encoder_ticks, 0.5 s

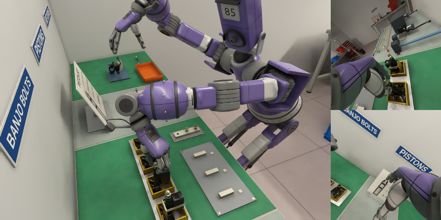R joints 155 27 -71 74 -101 103 -136, 586 -120 1182, 0 0 -100, 100 0 0, 96, tips 15 -12 123, 21 106 124, 4 106 125, -13 107 122. L joints 143 17 -119 43 94 -115 135, 626 282 933, 0 -1 -100, 49 -87 0, 20, tips 15 -29 124, 24 -65 125, 6 -64 125, -10 -40 66. Torso joints 281. Base. Camera 733 726 1491, -26 -76 -59, -94 35 -4
3806,2360,1242,2892,896,3217,503,96,15,-12,123,21,106,124,4,106,125,-13,107,122,3680,2247,689,2538,3118,741,3579,20,15,-29,124,24,-65,125,6,-64,125,-10,-40,66,281,0,0,2048

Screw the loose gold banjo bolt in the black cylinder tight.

3806,2361,1242,2892,896,3217,504,96,15,-12,123,21,106,124,4,106,125,-13,107,122,3672,2215,662,2470,3147,728,3588,21,15,-29,124,24,-65,125,6,-64,125,-10,-41,65,281,0,0,2048
